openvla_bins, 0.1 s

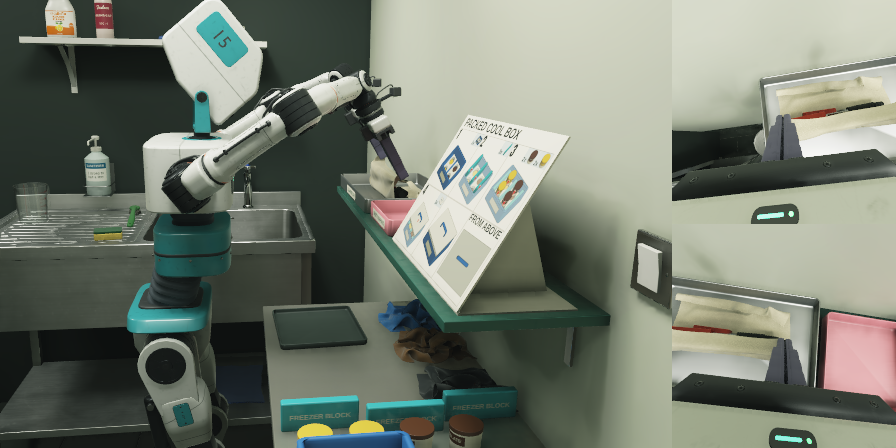R 173 -131 1654, 47 84 28, 15 24 -96, 2. L 137 -208 1896, 47 84 27, 14 24 -96, 2. Base. Camera 673, 1 -97 -24

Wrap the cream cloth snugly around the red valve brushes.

132 129 129 128 128 127 0 133 130 129 128 128 127 1 128 128 128
